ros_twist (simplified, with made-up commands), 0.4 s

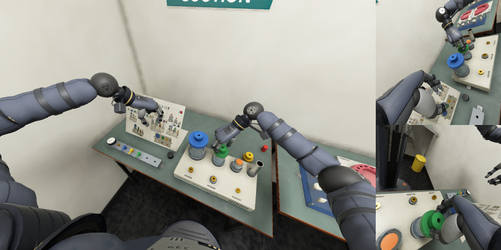R 486 -84 953, 0 0 -100, -50 87 0, 34, tips 14 21 125, 23 70 125, 7 70 125, -10 43 56, -22 42 51. L 480 240 1080, 0 0 -100, -64 77 0, 34, tips 15 -22 125, 24 -71 125, 7 -71 126, -10 -41 65, -21 -39 60. Base. Camera 129 15 1471, 67 13 -73, 19 -98 0

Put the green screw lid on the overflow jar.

right_twist: {linear: {x: -0.001, y: -0.004, z: -0.014}, angular: {x: 0.00, y: -0.01, z: -1.49}}
right_gripper: {position: 0.019}
right_thumb: {thumb_x: 0.000, thumb_y: 0.003, thumb_z: -0.003}
right_index: {index_x: 0.000, index_y: 0.000, index_z: 0.000}
right_middle: {middle_x: 0.000, middle_y: -0.003, middle_z: 0.000}
right_ring: {ring_x: 0.000, ring_y: 0.000, ring_z: 0.000}
right_little: {little_x: 0.000, little_y: 0.000, little_z: 0.000}
left_twist: {linear: {x: 0.000, y: 0.000, z: 0.000}, angular: {x: 0.00, y: 0.00, z: 0.00}}
left_gripper: {position: 0.034}
left_thumb: {thumb_x: 0.000, thumb_y: 0.000, thumb_z: 0.000}
left_index: {index_x: 0.000, index_y: 0.000, index_z: 0.000}
left_middle: {middle_x: 0.000, middle_y: 0.000, middle_z: 0.000}
left_ring: {ring_x: 0.000, ring_y: 0.000, ring_z: 0.000}
left_little: {little_x: 0.000, little_y: 0.000, little_z: 0.000}
cmd_vel: {linear: {x: 0.000, y: 0.000}, angular: {z: 0.000}}
